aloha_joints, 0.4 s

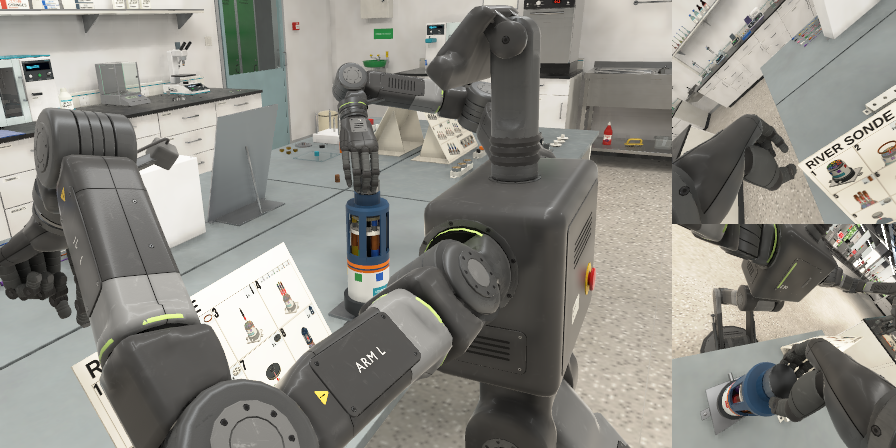R joints 124 55 -103 92 144 -101 -86, 382 -250 303, 0 -1 -100, -63 77 -1, 47, tips 14 17 124, 21 80 126, 4 79 125, -12 77 122, -28 78 109. L joints 141 89 -100 111 90 -90 22, 383 440 332, 0 0 -100, -100 0 0, 9, tips 15 -30 124, 15 -65 125, 6 -43 74, -10 -40 66, -22 -39 60. Torso joints 261. Base. Camera -161 747 626, 50 -80 -34, -85 -52 -3
[2.469, 1.554, -1.752, 1.942, 1.578, -1.576, 0.387, 0.10, 0.015, -0.030, 0.124, 0.015, -0.065, 0.125, 0.006, -0.043, 0.074, -0.010, -0.040, 0.066, -0.022, -0.039, 0.060, 2.156, 0.960, -1.800, 1.599, 2.521, -1.758, -1.494, 0.49, 0.014, 0.017, 0.124, 0.021, 0.080, 0.126, 0.004, 0.079, 0.125, -0.012, 0.077, 0.122, -0.028, 0.078, 0.109, 0.261, 0.000, 0.000, 0.000]

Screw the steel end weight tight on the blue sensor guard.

[2.469, 1.554, -1.751, 1.942, 1.577, -1.577, 0.387, 0.10, 0.016, -0.030, 0.124, 0.015, -0.065, 0.125, 0.006, -0.044, 0.074, -0.010, -0.040, 0.066, -0.021, -0.039, 0.060, 2.344, 1.210, -1.904, 1.885, 2.320, -1.313, -0.714, 0.34, 0.017, 0.044, 0.117, 0.020, 0.062, 0.123, 0.004, 0.069, 0.123, -0.012, 0.073, 0.122, -0.028, 0.074, 0.109, 0.261, 0.000, 0.000, 0.000]
